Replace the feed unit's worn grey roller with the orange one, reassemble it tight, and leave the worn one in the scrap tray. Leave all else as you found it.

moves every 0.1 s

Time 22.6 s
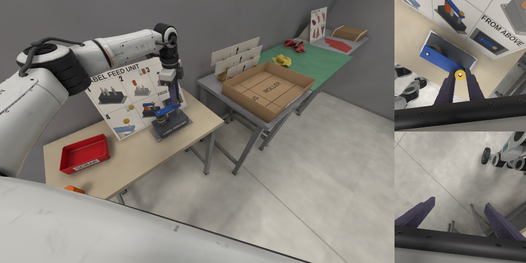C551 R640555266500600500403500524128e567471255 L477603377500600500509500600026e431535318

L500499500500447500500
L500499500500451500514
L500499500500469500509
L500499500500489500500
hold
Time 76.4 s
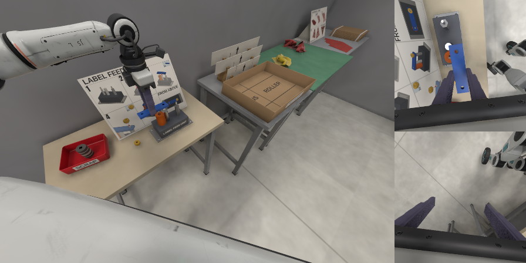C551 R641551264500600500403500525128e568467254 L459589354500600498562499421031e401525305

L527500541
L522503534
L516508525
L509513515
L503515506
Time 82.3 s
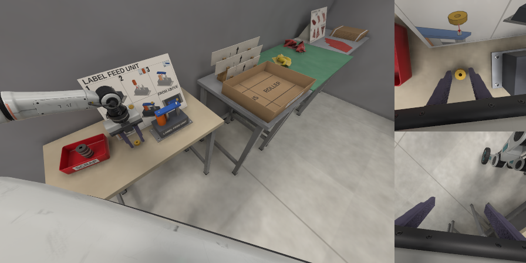C551 R641551264500600500403500525128e568467254 L432632341500600500576500564044e384537289

L500502500500498500500
hold
L500500500500500500460
L500500500500500500460
L500500500500500500460
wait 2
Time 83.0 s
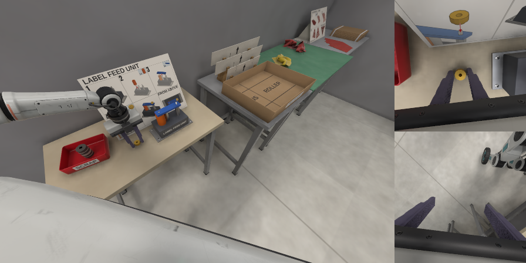C551 R641551264500600500403500525128e568467254 L432632341500600500576500565027e384537289

L500500500500500500474
hold
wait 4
L500490500500493500500
L500478500500486500500
L500465500500484500500
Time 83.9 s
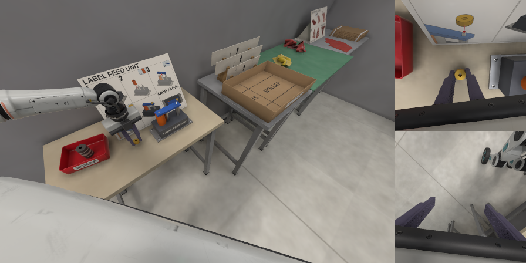C551 R641550264500600500403500525128e568467254 L432627341500600500569500573026e383536288

L500456500500484500500
L500452500499483500500
Re500500501 L502451502499483500500e500486500
L509453507499484500500
L518459513499484500500
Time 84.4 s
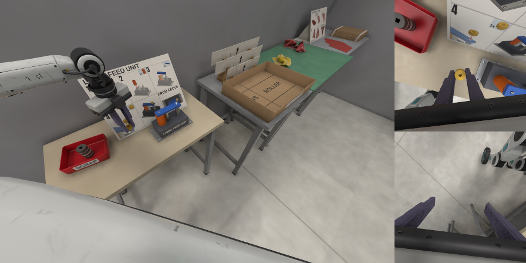C551 R640555266500600500403500524128e567472255 L431606342500600501541499591026e381534286

L528471520500484501500
L535482527500484501500
L539491530500484500500
L541496531500484500500
L541498531501484500500
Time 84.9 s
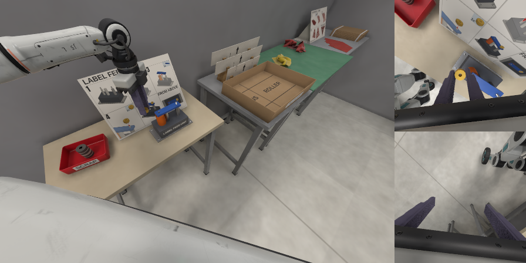C551 R640555266500600500403500524128e567472255 L450596356499600499511501599026e398530304

L540498531501484500500
L540498531501484500500
L540498531502484500500
L535499528502484500500
L529501523501484500500
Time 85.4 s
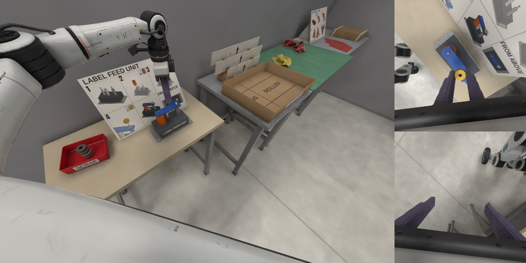C551 R640555266500600500403500524128e567472255 L472595373499600499479501598026e424530316

L518507515501483500500
L508512508501485500500
L502508503501491499500
L500502501
hold
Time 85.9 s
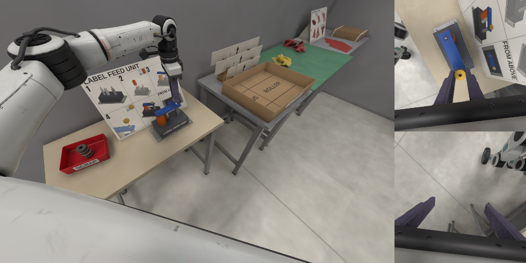C551 R640555266500600500403500524128e567472255 L477598377500600500459500591026e431531318

hold
L500503500
L500506500
L500507500
L500507500
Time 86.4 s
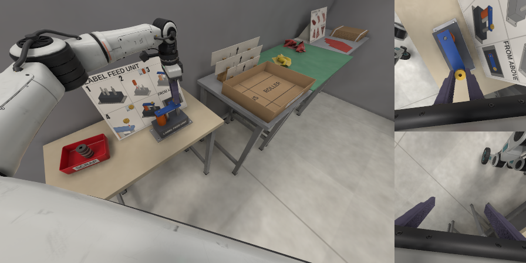C551 R640555266500600500403500524128e567472255 L477600377500600500459500591026e431532318

L500506500
L500505500500504500500
L500503500500522500500e502498501
L500502500500541500500
L500502500500550500500
